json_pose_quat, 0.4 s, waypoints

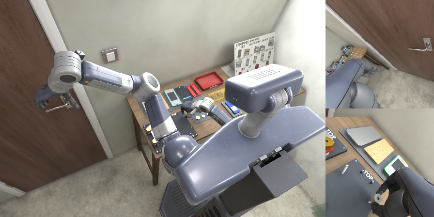R 445 -82 910, 1 0 -100, 97 26 1, 6, tips 15 32 124, 16 61 125, 7 45 63, -10 42 56, -22 42 51. L 423 528 1367, 0 0 -100, -59 -80 0, 96, tips 15 12 123, 21 -106 124, 4 -106 125, -13 -107 122, -28 -104 102. Base. Camera -111 399 1919, 52 -29 -80, -44 -90 4
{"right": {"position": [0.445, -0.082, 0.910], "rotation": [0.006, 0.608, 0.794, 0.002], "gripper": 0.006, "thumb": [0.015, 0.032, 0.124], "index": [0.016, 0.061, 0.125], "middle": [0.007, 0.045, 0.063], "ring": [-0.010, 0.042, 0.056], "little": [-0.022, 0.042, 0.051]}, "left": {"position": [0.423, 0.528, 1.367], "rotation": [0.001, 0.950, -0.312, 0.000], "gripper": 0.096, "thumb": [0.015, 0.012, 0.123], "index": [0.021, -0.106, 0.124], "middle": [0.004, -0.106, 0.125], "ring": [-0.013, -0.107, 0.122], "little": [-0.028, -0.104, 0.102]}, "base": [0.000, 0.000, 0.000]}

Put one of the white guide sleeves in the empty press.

{"right": {"position": [0.445, -0.083, 0.888], "gripper": 0.000, "thumb": [0.016, 0.041, 0.121], "index": [0.017, 0.052, 0.122], "middle": [0.007, 0.044, 0.063], "little": [-0.021, 0.041, 0.052]}}
